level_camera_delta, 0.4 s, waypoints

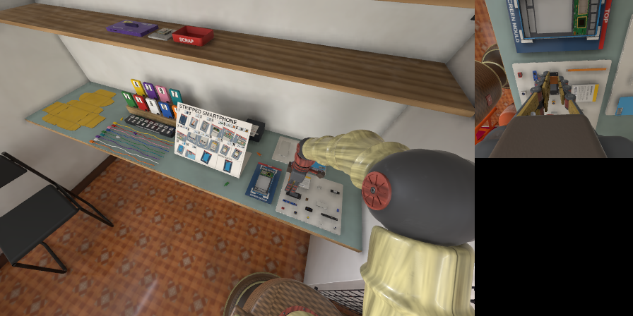R 254 745 400, 1 100 0, 38 0 92, 18. Camera 1614, 0 79 61, 100 0 0

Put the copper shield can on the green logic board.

R433503584501500501496
